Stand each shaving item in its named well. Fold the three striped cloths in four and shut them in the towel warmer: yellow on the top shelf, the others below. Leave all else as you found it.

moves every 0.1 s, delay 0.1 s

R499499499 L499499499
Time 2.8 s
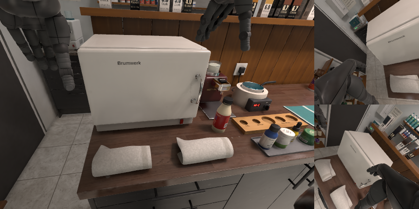C532 R532514346500600500442500582096t515488623i521606624m504606625r487607622l472604602e600514296 L453529322500600500558500418096t515512623i521394624m504394625r487393622l472396602e415503245 E465528

E490501
E465503
E432506
E401509
E384511
E385511
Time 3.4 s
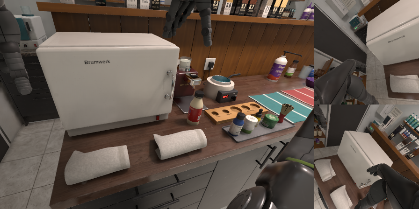C532 R506514351500600500426500567096t515488623i521606624m504606625r487607622l472604602e583514318 L434528311500600500574500433096t515512623i521394624m504394625r487393622l472396602e414503228 E452529

E406509
E440505
hold
hold
hold
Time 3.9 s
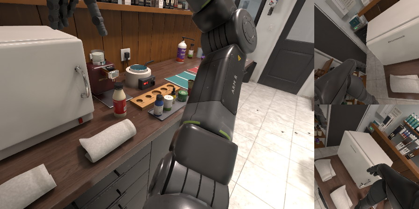C532 R453514344500600500404500528096t515488623i521606624m504606625r487607622l472604602e537514347 L406528276500600500596500472096t515512623i521394624m504394625r487393622l472396602e424503192 E426531

hold
hold
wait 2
B499497499
B498492497
B497486494
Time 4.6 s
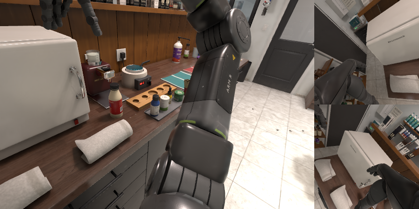C532 R452514343500600500404500527096t515488623i521606624m504606625r487607622l472604602e535514348 L405529275500600500596500473096t515512623i521394624m504394625r487393622l472396602e425503192 E425531

B495480492
B494474489
B492469487
B491464485
B490460484
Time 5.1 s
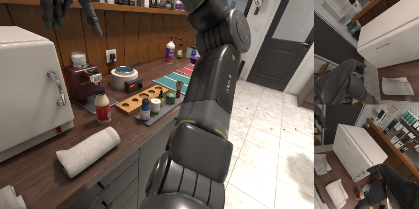C532 R452514344500600500404500527096t515488623i521606624m504606625r487607622l472604602e534514347 L405529275500600500596500473096t515512623i521394624m504394625r487393622l472396602e424503190 E425531

B489455481
B487451479
B486447478
B486445477
B485442476
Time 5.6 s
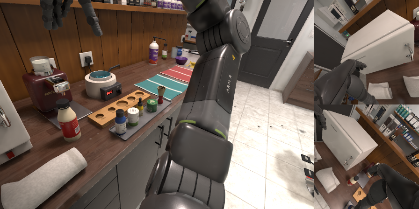C532 R452514344500600500404500527096t515488623i521606624m504606625r487607622l472604602e533514346 L405529275500600500596500473096t515512623i521394624m504394625r487393622l472396602e424503189 E425531

B484439475
B484437474
B484436473
B483436473
B483437474
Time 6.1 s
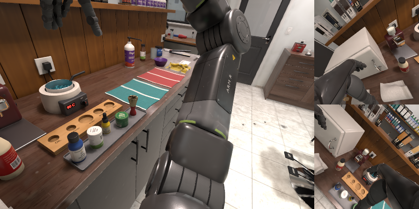C532 R452514343500600500404500527096t515488623i521606624m504606625r487607622l472604602e533514345 L405529275500600500596500473096t515512623i521394624m504394625r487393622l472396602e423503188 E425531

B483437474
B484439475
B485440475
B485442476
B486445477
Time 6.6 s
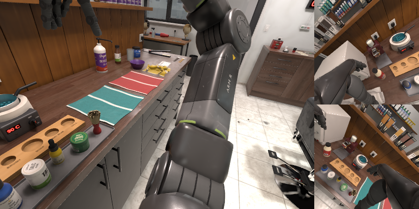C532 R452514343500600500404500527096t515488623i521606624m504606625r487607622l472604602e532514345 L405528275500600500596500473096t515512623i521394624m504394625r487393622l472396602e423503188 E425531

B486449478
B488452480
B489456482
B490461484
B491465485
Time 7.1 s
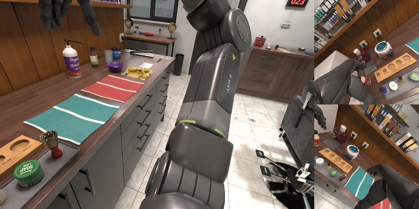C533 R452514343500600500404500527096t515488623i521606624m504606625r487607622l472604602e533514346 L405528274500600500596500473096t515512623i521394624m504394625r487393622l472396602e423503188 E425531

B493471488
B494476490
B496482493
B497488495
B499494497
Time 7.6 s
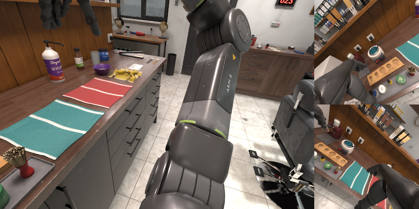C533 R452514343500600500404500527096t515488623i521606624m504606625r487607622l472604602e534514347 L405528274500600500596500473096t515512623i521394624m504394625r487393622l472396602e424503190 E425531

hold
hold
L499500499
hold
hold
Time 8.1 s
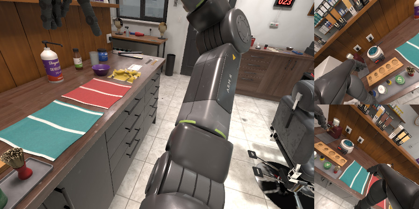C532 R452514343500600500404500527096t515488623i521606624m504606625r487607622l472604602e535514348 L405529275500600500596500473096t515512623i521394624m504394625r487393622l472396602e425503192 E425531

hold
hold
hold
E503501
E519503
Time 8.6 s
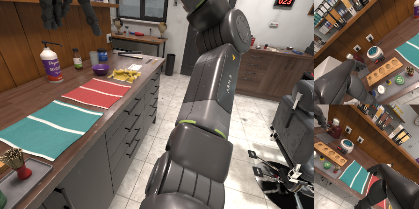C532 R452514343500600500404500527096t515488623i521606624m504606625r487607622l472604602e535514348 L405529275500600500596500473096t515512623i521394624m504394625r487393622l472396602e424503191 E425531

E547506
E581509
E613513
E636516
E647518
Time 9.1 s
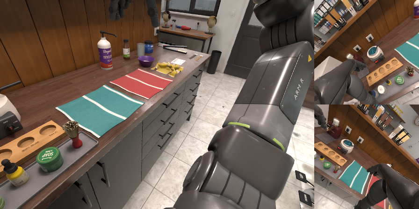C536 R492513352500600500418500558096t515488623i521606624m504606625r487607622l472604602e572513328 L425527303500600500582500442096t515512623i521394624m504394625r487393622l472396602e415501218 E445534

E645517
E628515
E601512
E565508
hold
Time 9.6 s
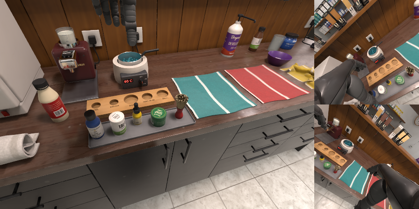C543 R568511328500600500473500596096t515488623i521606624m504606625r487607622l472604602e615510259 L485525332500600500527500404096t515512623i521394624m504394625r487393622l472396602e424499273 E484538

hold
hold
hold
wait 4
Ri501500500m501500500r500484501l500495502
Ri502500500r500456492l502471507
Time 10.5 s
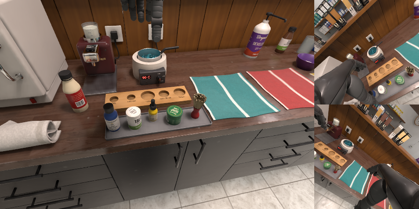C544 R575511323500600500480500598096t515488623i521606624m504606625r487606622l472604602e617510250 L493525333500600500520500402096t515512623i521394624m504394625r487393622l472396602e427499278 E489539

Ri502500500m502500500r502438465l506443491
Rr503454448l507443463
Rl504469455
Rl501493468
Rl500500490
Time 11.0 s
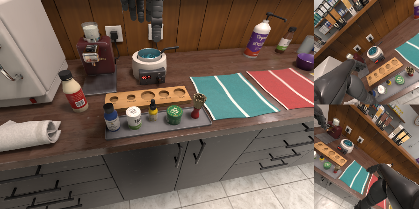C544 R575511323500600500480500598096t515488623i523606624m506606625r490540572l478538567e617510250 L493525333500600500520500402096t515512623i521394624m504394625r487393622l472396602e427499278 E489539

Rt500501500i500495501m500498500r500501496l501500495
R494503501t500507501i500490501m500493500 L493500496500501500500
R487507503t500511501i501486501m500488500 L485500492500502500500
R478513505t500515501i501488500m500488500r500500499 L476501488500503500500
R471516507t500512500i500489500m500488500 L469502485500503500500
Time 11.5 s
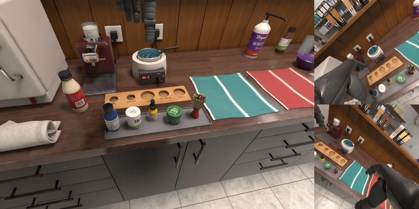C544 R572513324500600500480500598083t515497624i524592626m506597625r490541567l479539559e616510251 L489525331500600500518500402096t515512623i521394624m504394625r487393622l472396602e424499277 E489539

R466520509t500511500i500496500m500488500 L463502481500504500500
R463523510i500495500m500495500 L459502479500505500500e458506484
R461525510i500497500m500496500 L458502478499505500500e457508481
R461525509t500508500i500495500m500497500r500500499 L458502477499505500500e458511480
R462524510t500501500i500499500m500499500 L458502477500505500500e459514479
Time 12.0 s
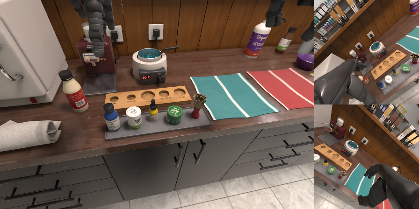C544 R555524328500600500480500598059t515510624i524583626m506585625r490540566l479539559e613506254 L471527321500600500510500401096t515512623i521394624m504394625r487393622l472396602e404502271 E489539

R462523510m500499500 L458503478500506500500e460516478
R462524510 L457504479499506500500e461519477
R461525510i500501500 L457506480499506500500e463521475
R461525510e478487520 L456509482499506500500
R462524510e482495529 L457511484500506500500
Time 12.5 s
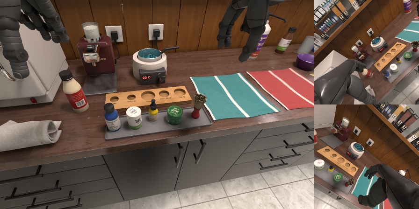C544 R536537334500600500480500598057t515511624i524583626m506583625r490540566l479539559e604497261 L450529310500600500500500400096t515512623i521394624m504394625r487393622l472396602e384511259 E489539

R462525510e484502538 L457513486500506500500
R463525510e484506542 L458515486500507501500
R463525510500499500500e481509543 L458515487499507501500
R463525510e480512544 L458515487499507500500
R464527510e478516544 L458515487500507500500
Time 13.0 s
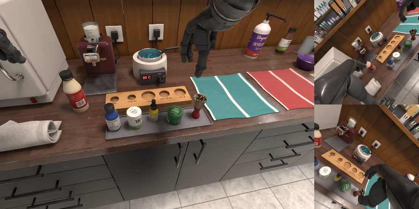C544 R517550339501600500479501598057t515511624i524583626m506583625r490540566l479539559e595497279 L428536303500600500489500401096t515512623i521394624m504394625r487393622l472396602e369526244 E489539

R464528509e477519543 L458515486500507500500
R467531506e477520538 L459516486500507500500
R471533504e479522535 L459515487500507500500
R477532501e482522530 L464513488500506500500
R481528500e486527529 L470510490500505501500
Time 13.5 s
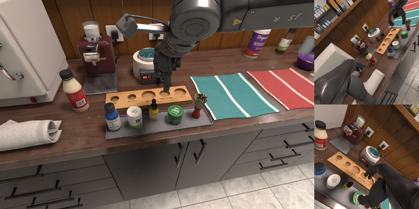C544 R500566342501600500479501598057t515511624i524583626m506583625r490540566l479539559e583507300 L407545297501600500476501403096t515512623i521394624m504394625r487393622l472396602e361542226 E489539

R487520500e491531526 L478507492500504501500
R492515501e495533523 L485505495
R497508501e498522514 L493503497499501500500
hold
L501499499
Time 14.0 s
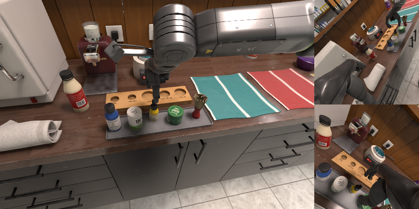C544 R494574343500600500479500598057t515511624i524583626m506583625r490540566l479539559e579521312 L397549294500600500471500404096t515512623i521394624m504394625r487393622l472396602e360548218 E489539

hold
hold
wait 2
L502497500
L503497500
hold
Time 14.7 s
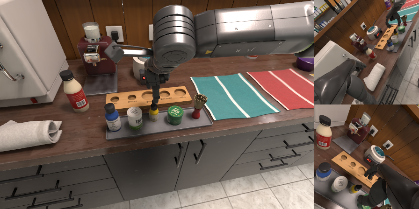C544 R494575343500600500479500598057t515511624i524583626m506583625r490540566l479539559e579521312 L397548294500600500472500404096t515512623i521394624m504394625r487393622l472396602e360548218 E489539

hold
L501499499
hold
R502500499
R502505500
R502511501
R502519502500500501500
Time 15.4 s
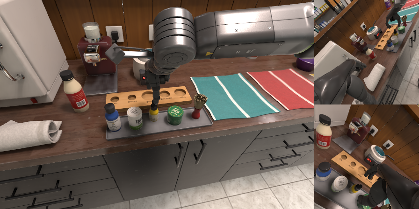C544 R494576343500600500479500598057t515511624i524583626m506583625r490540566l479539559e579521312 L398548294500600500472500404096t515512623i521394624m504394625r487393622l472396602e360547218 E489539

R502523502
R502525501
R502525500
R501526500
R501525499
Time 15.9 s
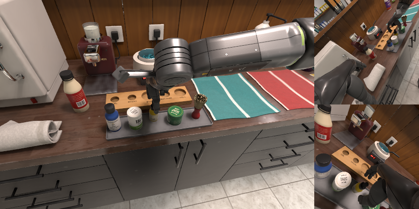C544 R494588344500600500479500598057t515511624i524583626m506583625r490540566l479539559e579526314 L398548294500600500472500404096t515512623i521394624m504394625r487393622l472396602e360547218 E489539

R501521500e499514506
R501516500e499512505
R501511500e498510504
R501507499e499505502
Re501503501
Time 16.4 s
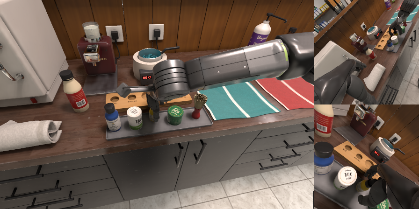C544 R494597344500600500479500598057t515511624i524583626m506583625r490540566l479539559e578531317 L398548294500600500472500404096t515512623i521394624m504394625r487393622l472396602e360547218 E489539

hold
hold
hold
Rt500502500i500499500m500498500
Rt500505500i500495500m500495500
Rm500495500
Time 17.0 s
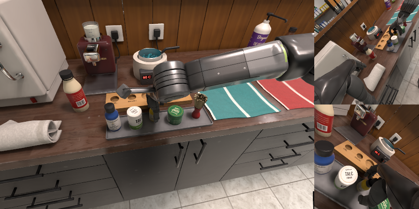C544 R494597343500600500479500598055t515512624i524582626m506582625r490540566l479539559e578531317 L398548294500600500472500404096t515512623i521394624m504394625r487393622l472396602e360547218 E489539

Rt500505500i500495500m500495500
Rt500504500i500495500m500495500
Rt500504500i500495500m500495500
Rt500504500i500494500m500495500
Rt500504500i500494500m500495500
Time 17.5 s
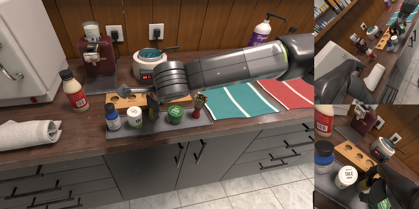C544 R494597343500600500479500598040t515519624i524574626m506573625r490540566l479539559e578531317 L398548294500600500472500404096t515512623i521394624m504394625r487393622l472396602e360547218 E489539

Rt500504500i500494500m500495500
Rt500504500i500494500m500495500
Rt500504500i500494500m500495500
Rt500505500i500494500m500495500
Rt500501500i500498500m500499500
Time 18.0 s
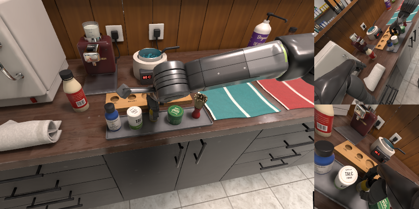C544 R494597343500600500479500598027t515523625i524565626m506566626r490540566l479539559e578531317 L398548294500600500472500404096t515512623i521394624m504394625r487393622l472396602e360547218 E489539

Rt500506499i499497499m500498499
Rt501512497i499495498m500496498r500500497l500500498
Rt501516496i499493497m500493497
Rr500500497l501500497
Rt501515496i499491498m500492497r500500497
Rr500500497l501501498
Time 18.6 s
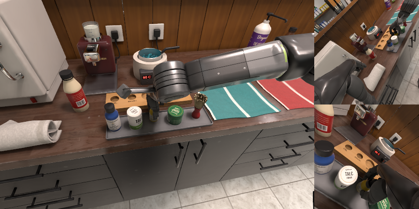C544 R494598343500600500479500598025t515525624i524564625m506565625r490540563l479539557e578531317 L398548294500600500472500404096t515512623i521394624m504394625r487393622l472396602e360547218 E489539

Rr500500497l500500498
hold
Rr500500497l500500498
hold
hold
R501492500t502515496r499501499l500501499
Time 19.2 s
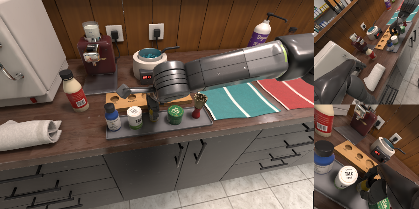C544 R494597343500600500479500598024t515525624i524564626m506565625r491540558l479539553e578531317 L398548294500600500472500404096t515512623i521394624m504394625r487393622l472396602e360547218 E489539

R501484500
R501475500501500500500
R500472501r500501499l500501499e501491496
R494475509e498514506
R493484512e495526511
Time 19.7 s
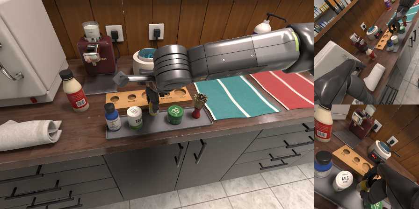C544 R494588344500600501479499598024t515525624i524564626m506565625r490541557l478541552e578527315 L398548294500600500472500404096t515512623i521394624m504394625r487393622l472396602e360547218 E489539

R497495508r500502499l500501499e496520508
Re500506502
hold
hold
hold
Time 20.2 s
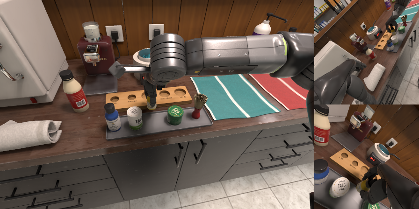C544 R492586347500600500479500598024t515525624i525564626m506565625r490543556l478542551e577535318 L398548294500600500472500404096t515512623i521394624m504394625r487393622l472396602e360547218 E489539

hold
R506491499e503492496
R511482499e508480490
R516471498500500500500e513471484
R520466497e515467479
R528464497t503515496e523471475
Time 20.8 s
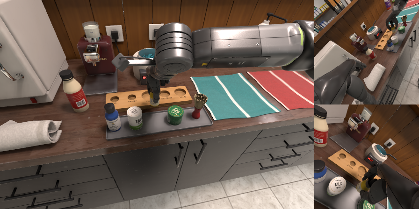C544 R496580347500600500479500598024t515525624i525564626m506565625r490543556l478542550e581528314 L398548294500600500472500404096t515512623i521394624m504394625r487393622l472396602e360547218 E489539

R536468498
R544478500
R549487501
R552493501e540515476
R552494501e539519475
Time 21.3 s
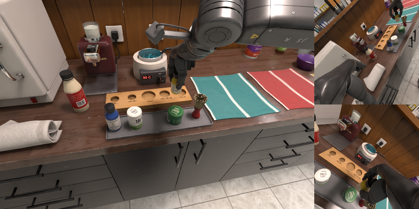C544 R514567346500600500479500598024t516525624i525564626m506565625r490543556l478542550e597522302 L398548294500600500472500404096t515512623i521394624m504394625r487393622l472396602e360547218 E489539

R552494501e536521474
R550493501e532521474
R544494501
R537495501
R527496501
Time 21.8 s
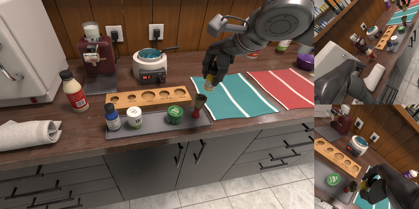C544 R539564347499600500479500598024t516525624i525564626m506565625r490543556l478542550e614532289 L398548294500600500472500404096t515512623i521394624m504394625r487393622l472396602e360547218 E489539

R518497501
R509498500
hold
hold
hold
